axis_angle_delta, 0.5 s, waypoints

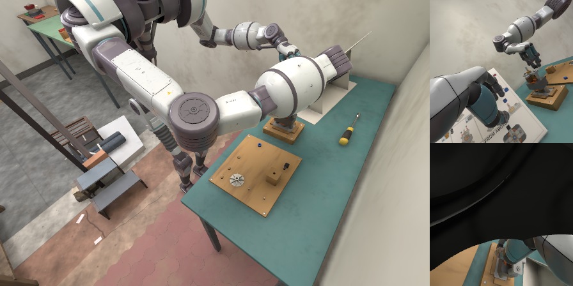R 569 126 962, -1 -8 -100, -99 12 0, 1, tips 22 44 153, 24 75 155, 9 55 79. L 498 394 958, 53 -31 -79, -67 41 -61, 40, tips 21 -28 153, 30 -88 154, 6 -89 154. Base. Camera 802 -479 1524, -48 45 -76, 78 62 -12

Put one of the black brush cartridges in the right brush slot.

right position: 0.0 0.3 -2.6; rotation: -0.01 0.31 0.95 0.9; gripper: 0.0; thumb: 0.2 1.4 -0.5; index: 0.3 -1.5 -0.5; middle: 0.0 0.0 0.0
left position: 0.0 0.1 0.0; gripper: 4.0; thumb: 0.0 0.0 0.0; index: 0.0 -0.1 0.0; middle: 0.0 0.0 0.0
base: 0.0 0.0 0.0
